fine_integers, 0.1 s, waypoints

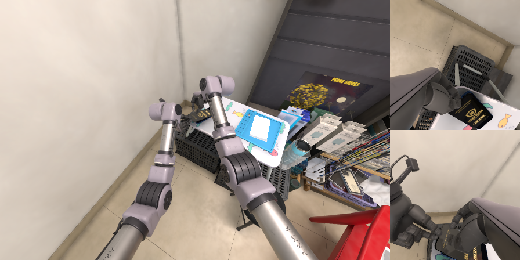R 737 -34 656, -13 24 -96, 91 42 -2, 3, tips 15 33 123, 21 59 124, 5 43 73, -11 41 65, -27 38 58. L 725 3 601, 49 -82 -31, 9 -31 95, 0, tips 15 -43 124, 21 -53 126, 5 -52 125, -12 -43 56, -28 -40 51. Base. Head -3 53. Camera 234 -4 1149, 60 -3 -80, -5 -100 0
73696,-3425,65579,-15584,-24417,-1909,297,1521,3308,12304,2150,5866,12416,500,4344,7299,-1139,4070,6461,-2706,3759,5833,72484,297,60128,18594,4351,4183,0,1528,-4304,12444,2091,-5289,12577,500,-5172,12508,-1177,-4278,5567,-2773,-4007,5056,0,0,0,-522,9288

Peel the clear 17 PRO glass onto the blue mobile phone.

73669,-2573,65104,-15643,-24450,-1964,1166,1524,2705,12416,2268,6554,12513,500,4345,7472,-1138,3975,6635,-2700,3737,5990,72478,297,60139,18587,4296,4160,0,1951,-7260,11013,1893,-3319,11600,500,-3838,11750,-1175,-4282,5559,-2741,-3972,5116,-1,1,5,-668,9333
